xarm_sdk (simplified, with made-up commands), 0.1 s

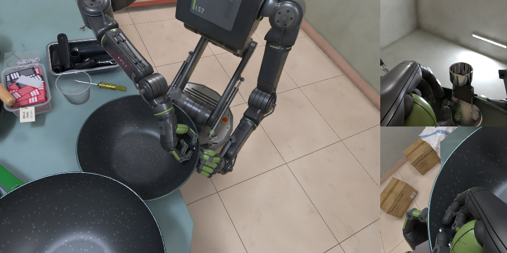R 489 179 84, -32 79 -52, 93 15 -34, 5, tips 17 32 107, 18 61 108, 7 43 74, -10 40 66, -21 39 59. L 493 179 85, 34 -81 47, -46 -58 -68, 7, tips 17 -31 106, 18 -63 107, 6 -43 74, -10 -40 67, -21 -39 60. Camera 849 244 750, -53 -15 -83, -48 86 16
right.set_servo_cartesian([488.5, 178.7, 84.0, -146.7, -51.6, 71.7])
right.set_gripper_position(45)
right.move_thumb(17.5, 32.2, 106.6)
right.move_index(18.2, 61.3, 107.9)
right.move_middle(6.7, 43.2, 73.8)
right.move_ring(-10.0, 40.2, 65.8)
right.move_little(-21.3, 38.5, 59.3)
left.set_servo_cartesian([492.7, 179.3, 84.9, -55.3, -34.6, -178.8])
left.set_gripper_position(61)
left.move_thumb(17.4, -31.0, 106.3)
left.move_index(17.8, -62.6, 107.4)
left.move_middle(6.3, -43.2, 74.3)
left.move_ring(-9.6, -39.7, 66.9)
left.move_little(-21.4, -39.0, 60.0)

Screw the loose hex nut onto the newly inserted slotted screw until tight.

right.set_servo_cartesian([488.1, 178.4, 81.8, -145.9, -51.5, 71.6])
right.move_thumb(17.6, 32.2, 106.7)
right.move_middle(6.6, 43.2, 73.9)
right.move_ring(-10.1, 40.2, 65.8)
right.move_little(-20.4, 38.8, 58.8)
left.set_servo_cartesian([492.7, 179.5, 84.8, -55.2, -34.6, -178.8])
left.move_thumb(17.3, -31.0, 106.2)
left.move_index(17.6, -62.5, 107.3)
left.move_middle(6.2, -43.2, 74.4)
left.move_ring(-9.7, -39.7, 66.7)
left.move_little(-21.1, -39.1, 59.4)
